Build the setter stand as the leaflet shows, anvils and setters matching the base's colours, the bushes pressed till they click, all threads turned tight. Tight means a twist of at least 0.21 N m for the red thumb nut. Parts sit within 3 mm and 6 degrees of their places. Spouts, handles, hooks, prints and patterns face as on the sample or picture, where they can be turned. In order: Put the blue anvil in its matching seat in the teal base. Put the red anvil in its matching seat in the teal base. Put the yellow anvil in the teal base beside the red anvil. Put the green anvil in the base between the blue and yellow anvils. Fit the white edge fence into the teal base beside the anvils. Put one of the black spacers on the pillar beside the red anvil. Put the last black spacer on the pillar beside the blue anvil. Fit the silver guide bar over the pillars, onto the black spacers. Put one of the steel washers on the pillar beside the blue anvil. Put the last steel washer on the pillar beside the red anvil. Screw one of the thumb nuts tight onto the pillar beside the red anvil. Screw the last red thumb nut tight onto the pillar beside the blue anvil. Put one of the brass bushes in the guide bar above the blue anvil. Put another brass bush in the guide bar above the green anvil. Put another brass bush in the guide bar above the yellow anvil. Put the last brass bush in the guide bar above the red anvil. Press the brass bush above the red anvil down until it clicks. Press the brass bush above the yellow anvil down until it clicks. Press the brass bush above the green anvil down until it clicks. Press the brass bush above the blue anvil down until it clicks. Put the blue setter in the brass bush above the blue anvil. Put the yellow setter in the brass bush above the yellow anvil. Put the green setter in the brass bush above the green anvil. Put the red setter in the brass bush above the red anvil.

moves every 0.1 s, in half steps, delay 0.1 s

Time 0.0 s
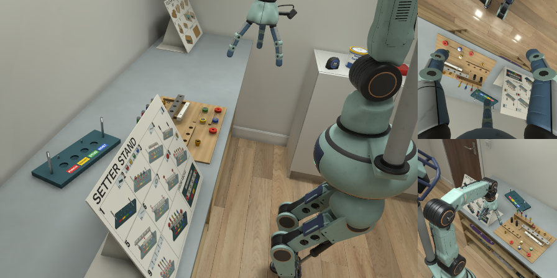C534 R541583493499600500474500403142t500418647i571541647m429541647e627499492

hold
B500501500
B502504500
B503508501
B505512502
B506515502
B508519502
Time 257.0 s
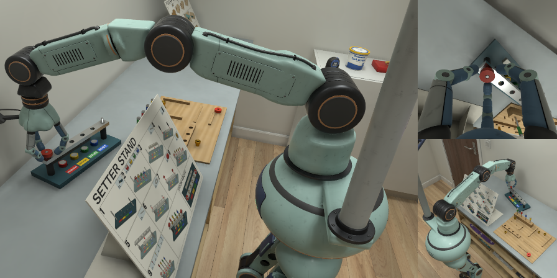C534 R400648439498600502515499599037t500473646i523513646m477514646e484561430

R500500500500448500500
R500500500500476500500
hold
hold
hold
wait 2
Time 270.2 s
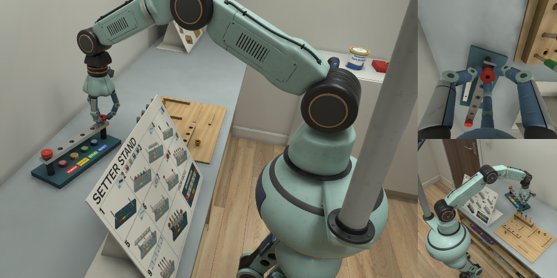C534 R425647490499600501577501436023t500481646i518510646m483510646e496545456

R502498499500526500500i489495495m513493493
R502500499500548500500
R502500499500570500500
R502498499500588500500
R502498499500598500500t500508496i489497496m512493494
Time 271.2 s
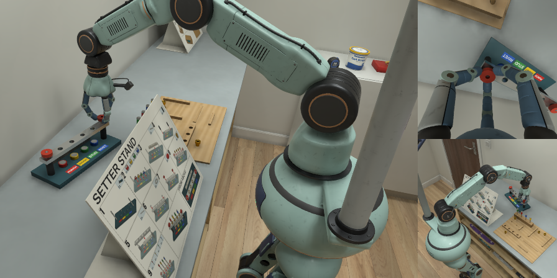C534 R425647490499600501448500415024t500481646i518510646m483510646e497545456

R500498500501604502500
R500500500498604501500
R500500500498606501500
R500498500500604500500
R500498500500604500500
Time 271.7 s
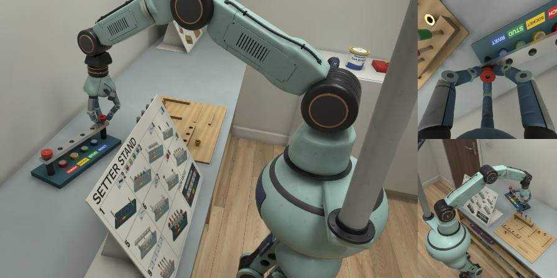C534 R426647490499600501400499498024t500481646i518510646m483510646e497545456

R500500500501606502500
R500498500501606502500
R500498500500604500500
R498500501498606501500
R500500500499604503500
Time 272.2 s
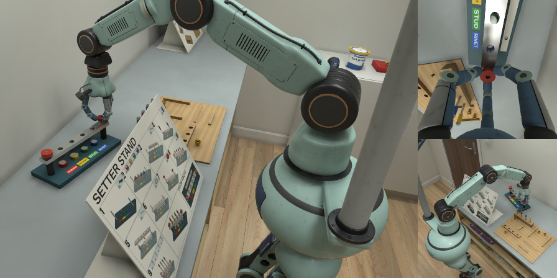C534 R425647490499600501445499583024t500481646i518510646m483510646e497545456

R500498500500604500500
R500500500500606500500
R501500502500606500500
R501498502500606500500
R501500502500606500500
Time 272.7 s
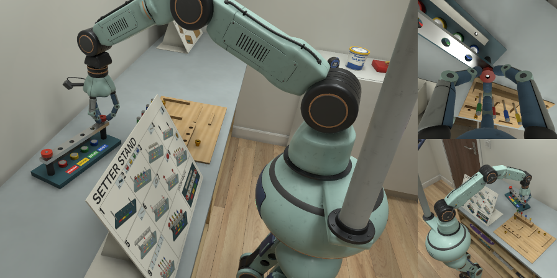C534 R425647490499600501540500592024t500481646i518510646m483510646e496545456

R501500502501606502500
R501498502501606502500
R500498500500606500500
R500500500500604500500
R503500501500588500500
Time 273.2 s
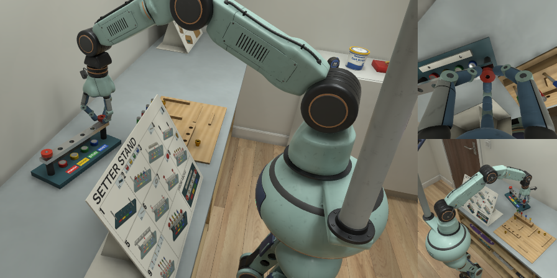C534 R425647490499600501599501516024t500481646i518510646m483510646e496545456

R503498501500568500500
R501498502500540500500
hold
hold
R502500499t500506498i492498497m509495496
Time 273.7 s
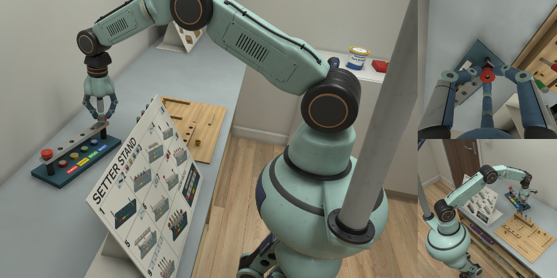C534 R425647490499600501596501474024t500480646i518510646m483510646e496546456

Rt500502499i497499499m503498499
R503498501500496500500t500499500i501501500m499501500
R503500501500490500500t500497500i503502500m497502500
R500500500500474500500t500496500i504503500m497503500
R500500500500454500500i503502500
R500500500500428500500t500499500m498502500
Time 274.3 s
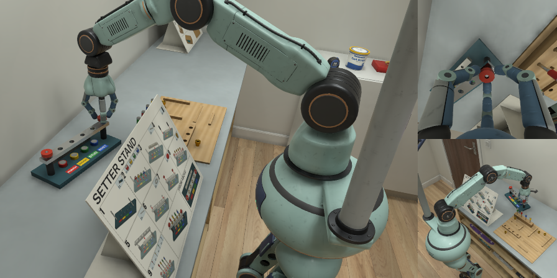C534 R426647490499600501599501489032t500476646i521512646m480512646e497545456

R500500500500408500500t500499500m498501500
R500500500500402500500t500499500i501501500
R500500500500400500500
R500500500500398500500t500499500
R500500500500398500500
